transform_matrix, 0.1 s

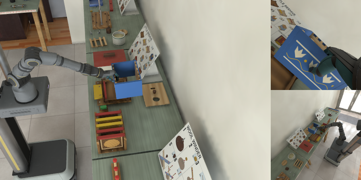R 630 -7 208, 39 7 -92, 92 2 39, 10, tips 13 24 104, 17 47 104, 4 46 105. Base. Camera 552 -1316 1350, 12 72 -69, 99 -16 0
matrix: -0.049 0.922 0.385 0.630 0.997 0.022 0.074 -0.007 0.060 0.388 -0.920 0.208; gripper: 0.010; thumb: 0.013 0.024 0.104; index: 0.017 0.047 0.104; middle: 0.004 0.046 0.105
base: 0.000 0.000 0.000

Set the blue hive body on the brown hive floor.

matrix: -0.060 0.901 0.429 0.594 0.996 0.028 0.081 0.042 0.061 0.432 -0.900 0.185; gripper: 0.000; thumb: 0.013 0.045 0.097; index: 0.017 0.040 0.102; middle: 0.004 0.038 0.101
